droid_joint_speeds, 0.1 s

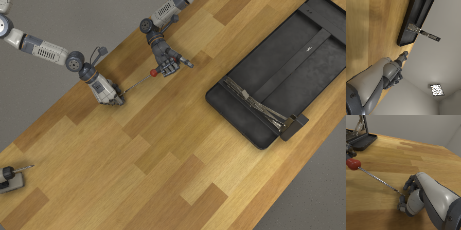R joints 66 19 -106 86 -154 27 -89, 444 100 2, -11 42 -90, 92 39 7, 9, tips 18 30 106, 18 64 108, 6 43 74, -10 40 66, -22 39 59. L joints 21 60 -83 112 124 89 98, 410 304 129, 84 9 53, -42 -53 74, 0, tips 66 -95 80, 22 -36 65, 5 -33 66, -12 -32 67, -28 -38 70. Torso joints 689. Camera 956 315 1205, -33 -2 -94, 4 100 -3

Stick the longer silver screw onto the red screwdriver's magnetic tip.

[0.00, 0.00, 0.00, 0.00, 0.00, 0.00, 0.00, 0.90, 0.000, 0.000, 0.000, 0.000, 0.000, 0.000, 0.000, 0.000, 0.000, 0.000, 0.000, 0.000, 0.000, 0.000, 0.000, 0.00, 0.06, -0.01, 0.04, -0.08, 0.00, -0.01, 1.00, 0.000, 0.000, 0.000, 0.000, 0.000, 0.000, 0.000, 0.000, 0.000, 0.000, 0.000, 0.000, 0.000, 0.000, 0.000, 0.000]
